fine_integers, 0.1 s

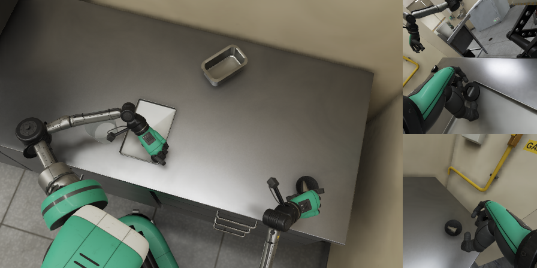R 727 -111 183, 27 23 -93, 94 -26 21, 25, tips 16 19 107, 16 74 108, 6 44 74, -10 40 66, -21 39 60. L 377 283 12, 10 -19 -98, -17 96 -21, 35, tips 15 -12 111, 15 -81 112, 6 -44 74, -10 -41 66, -21 -39 60. Camera 324 -158 1481, 16 28 -95, 87 -48 0
72664,-11112,18271,-24203,-18966,-5656,2470,1638,1923,10664,1642,7432,10754,628,4354,7425,-970,4010,6630,-2101,3880,5964,37663,28343,1234,-2823,30263,-3096,3545,1533,-1208,11135,1539,-8122,11193,609,-4385,7421,-958,-4062,6568,-2148,-3909,5986

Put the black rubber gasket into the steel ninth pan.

72674,-11107,18267,-24198,-18980,-5690,2479,1609,1842,10630,1709,7490,10764,630,4360,7355,-975,4041,6590,-2075,3872,5967,37685,28226,796,-2818,30267,-3111,3023,1530,-1612,11090,1537,-7684,11165,609,-4385,7171,-958,-4062,6368,-2098,-3909,5736
